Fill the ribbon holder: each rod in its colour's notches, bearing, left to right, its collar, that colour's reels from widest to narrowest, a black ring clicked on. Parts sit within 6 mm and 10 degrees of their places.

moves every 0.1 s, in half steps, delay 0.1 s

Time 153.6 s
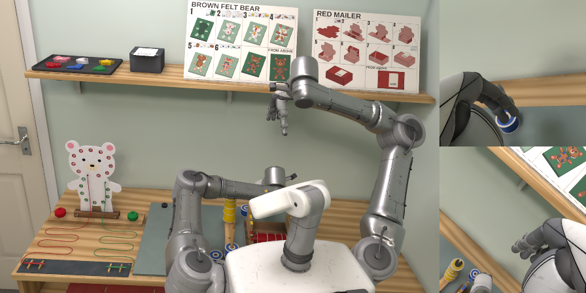C527 R554617526500600500482500598104t509490633i525612635m506613635r489613631e639604492 L563725571526596511550497414063t512489634i526410635m507410635r489456571e486667499

L416524572499474485500
L422528570499476485500
L443546560496476484500
L469554548498476484500
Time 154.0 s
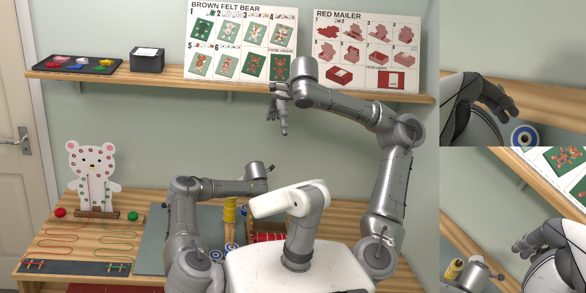C527 R554617526500600500482500598104t509490633i525612635m506613635r489613631e639604492 L548731586534593514564488424063t512489634i526410635m507409635r489456571e481672498

L498556529500482489500
L511548513500490496500
L514526503
L507508497
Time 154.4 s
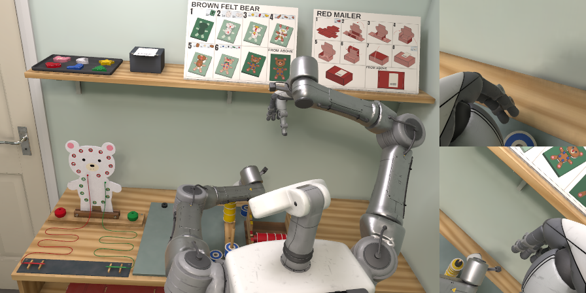C527 R554617526500600500482500598104t509490633i525612635m506613635r489613631e639604492 L547742592539591517571482432063t512489634i526410635m507409635r489456571e487681498

L500498496
hold
hold
hold
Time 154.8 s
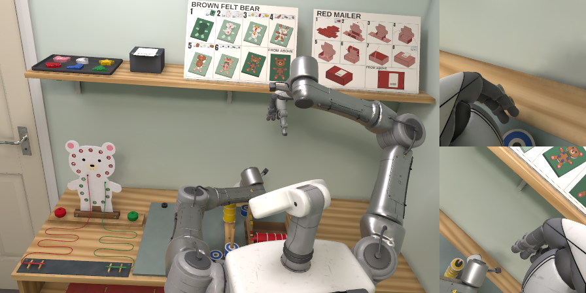C527 R554617526500600500482500598104t509490633i525612635m506613635r489613631e639604492 L547742592538591517571483432063t512489634i526410635m507409635r489456571e488682497

hold
L502496495
hold
hold
hold
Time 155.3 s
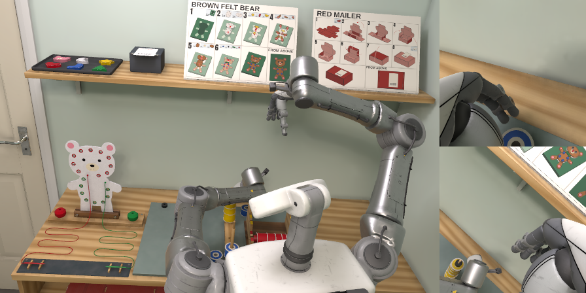C527 R554617526500600500482500598104t509490633i525612635m506613635r489613631e639604492 L548742592538591517571483432063t512489634i526410635m507409635r489456571e488682497

L497520499e508506499
L498540501
L497548499500502500500
L497540499t500497500i500502500m500502500
